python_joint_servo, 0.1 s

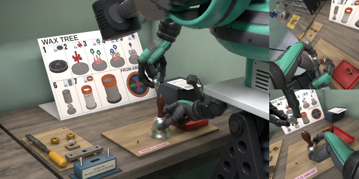R joints -13 -2 -15 90 -19 -17 80, 452 -43 51, 46 65 -61, 82 -57 1, 42, tips 16 18 124, 24 74 125, 7 77 125, -10 43 56, -22 42 51. L joints 66 4 -84 72 50 -104 139, 466 -29 185, -5 -23 -97, -28 -93 23, 17, tips 15 -30 124, 24 -62 125, 6 -64 125, -10 -42 56, -22 -41 51. Torso joints 462. Base. Camera -596 724 602, 80 -51 -32, -54 -84 0
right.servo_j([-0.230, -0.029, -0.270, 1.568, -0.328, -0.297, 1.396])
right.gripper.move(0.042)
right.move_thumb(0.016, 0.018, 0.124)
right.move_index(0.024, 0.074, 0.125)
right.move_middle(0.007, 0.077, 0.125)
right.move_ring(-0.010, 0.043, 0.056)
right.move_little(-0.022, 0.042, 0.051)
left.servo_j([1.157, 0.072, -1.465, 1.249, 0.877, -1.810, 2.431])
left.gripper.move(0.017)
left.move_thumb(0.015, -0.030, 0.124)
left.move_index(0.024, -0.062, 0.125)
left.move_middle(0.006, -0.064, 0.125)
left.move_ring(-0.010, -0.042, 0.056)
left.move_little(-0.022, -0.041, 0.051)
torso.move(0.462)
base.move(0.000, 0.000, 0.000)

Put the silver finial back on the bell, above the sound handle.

right.servo_j([-0.225, -0.032, -0.267, 1.551, -0.331, -0.294, 1.395])
right.gripper.move(0.027)
right.move_thumb(0.012, 0.034, 0.121)
right.move_index(0.023, 0.067, 0.124)
right.move_middle(0.006, 0.067, 0.123)
right.move_ring(-0.011, 0.043, 0.056)
right.move_little(-0.021, 0.041, 0.051)
left.servo_j([1.125, -0.039, -1.408, 1.078, 0.950, -1.895, 2.797])
left.gripper.move(0.003)
left.move_thumb(0.015, -0.040, 0.122)
left.move_index(0.023, -0.057, 0.123)
left.move_middle(0.006, -0.059, 0.124)
left.move_ring(-0.010, -0.042, 0.057)
left.move_little(-0.021, -0.041, 0.051)
